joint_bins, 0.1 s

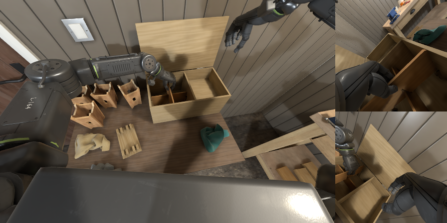R joints 113 56 -90 102 -89 72 -154, 543 -206 402, 0 0 -100, 92 40 0, 30, tips 13 18 104, 17 61 105, 4 61 105, -11 61 102, -23 63 92. L joints 86 29 -99 83 103 -43 -31, 564 16 156, 6 -1 -100, -23 97 -2, 1, tips 13 -32 104, 20 -45 105, 6 -45 105, -8 -36 47, -18 -35 43. Torso joints 755. Base. Head 3 57. Camera 124 3 611, 54 3 -84, 5 -100 0

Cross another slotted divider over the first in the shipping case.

128 128 128 128 128 128 128 96 128 128 128 128 128 128 128 128 128 128 128 128 128 128 128 126 128 128 127 128 129 127 0 128 128 128 128 128 128 128 128 128 128 128 128 128 128 128 128 128 128 128 128 128
